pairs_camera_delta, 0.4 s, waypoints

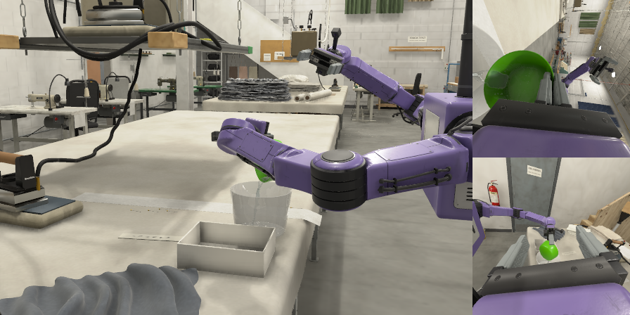R 238 -284 1417, -51 24 -83, -81 -46 37, 94. L 82 -50 1277, 40 -2 92, 22 -97 -11, 8. Camera 461, 0 -98 -20

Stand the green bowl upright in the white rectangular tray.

R: position x=+0 y=+0 z=+0 | L: position x=-28 y=+3 z=-11 rotation rx=+5.8 ry=+2.3 rz=-13.3 grip=-7
